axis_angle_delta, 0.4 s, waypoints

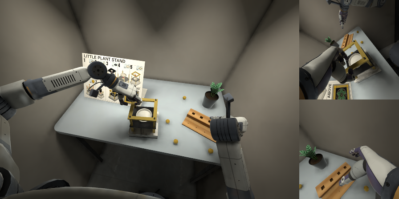R 498 -270 993, 64 6 -76, 9 -100 0, 96, tips 15 -12 123, 21 106 124, 4 106 125, -13 107 122, -28 104 102. L 486 175 1006, 0 -10 -99, -9 99 -10, 18, tips 17 -24 106, 17 -70 108, 7 -43 74, -10 -40 66, -21 -39 60. Base. Camera 127 15 1480, 65 13 -75, 19 -98 0

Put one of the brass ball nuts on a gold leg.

right position: 0.0 0.0 0.0; rotation: 0.33 -0.60 0.73 0.2; thumb: 0.0 0.0 0.0; index: 0.0 0.0 0.0; ring: 0.0 0.0 0.0
left position: 0.0 0.0 1.4; rotation: 0.23 0.89 -0.40 0.1; gripper: 1.8; thumb: 0.0 0.0 0.0; index: 0.0 0.0 0.0; middle: 0.0 0.0 0.0; ring: 0.0 0.0 0.0; little: 0.1 0.0 0.0
base: 0.0 0.0 0.0
